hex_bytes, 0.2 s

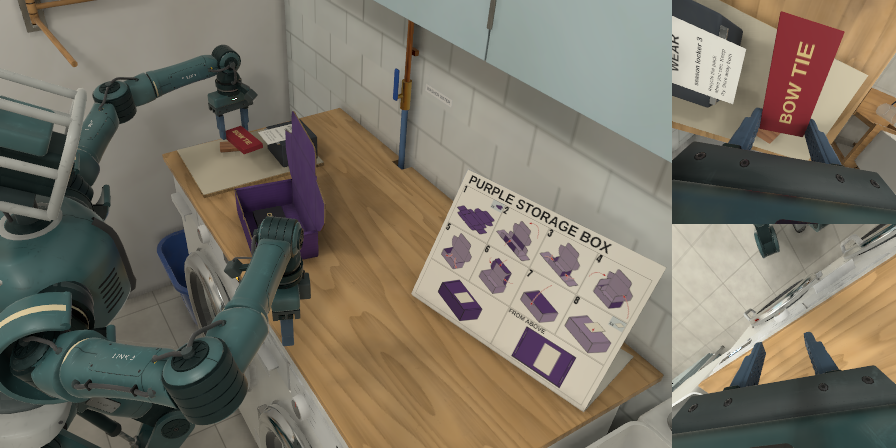R -90 843 789, 0 100 0, -13 0 99, 55. L -283 862 1535, 0 100 0, -80 0 -60, 58. Base. Camera 980, 0 61 79, 100 0 0

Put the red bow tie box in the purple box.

800800800800800800803A5487B7E78018008DD808800800800
